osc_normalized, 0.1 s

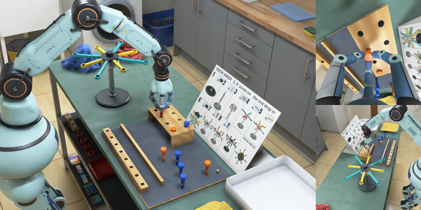R 542 -137 128, 0 0 -100, 58 -82 0, 18, tips 0 -18 146, 16 9 146, -13 7 146. Base. Camera -159 -1459 1158, 38 73 -56, 89 -46 0

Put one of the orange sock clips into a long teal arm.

[0.005, 0.083, 0.110, 0.001, -0.003, 0.041, 0.95, 0.000, 0.000, 0.000, 0.000, 0.000, 0.000, 0.000, 0.000, 0.000, 0.000, 0.000, 0.000]
